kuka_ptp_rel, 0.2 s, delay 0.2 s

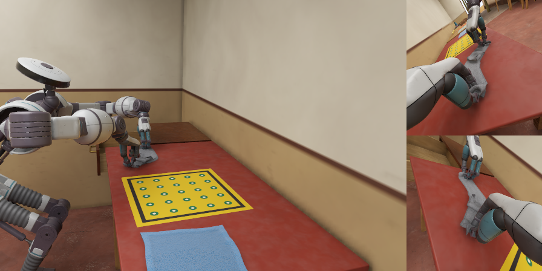R joints -16 113 55 137 82 -42 25, 585 -155 819, 2 3 -100, 66 75 3, 0, tips 22 48 150, 25 71 152, 9 56 78. L joints 112 61 -67 120 101 -60 -22, 651 128 822, 3 -10 -99, -23 97 -11, 14, tips 22 -45 150, 30 -78 153, 6 -81 153. Torso joints 208. Base. Camera 655 -1689 1379, 18 95 -26, 98 -18 4

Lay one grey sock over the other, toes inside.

R: PTP_REL {A1 0.13, A2 0.02, A3 0.05, A4 0.00, A5 0.20, A6 -0.08, A7 -0.04}
R: SET_thumb({thumb_x -0.1, thumb_y 2.4, thumb_z 0.2})
R: SET_index({index_x 0.9, index_y -2.4, index_z -0.4})
L: PTP_REL {A1 -0.01, A2 -0.17, A3 -0.03, A4 -0.03, A5 -0.15, A6 0.02, A7 0.14}
L: GRIP(8.3)
L: SET_thumb({thumb_x 0.0, thumb_y -1.2, thumb_z 0.4})
L: SET_middle({middle_x 0.0, middle_y 1.0, middle_z 0.2})
